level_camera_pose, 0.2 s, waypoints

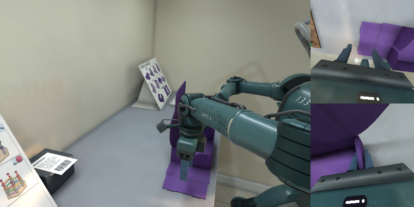R 183 459 865, -53 84 15, 29 1 96, 14. L 115 397 514, 1 100 -1, 37 1 93, 61. Base. Camera 480, 2 35 94, 100 -5 0
R546615466447584515529501596014 L529599378501600499537501593061 B500500500

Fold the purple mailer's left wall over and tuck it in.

R545618466446582518531499595014 L528600378501600499531501595061
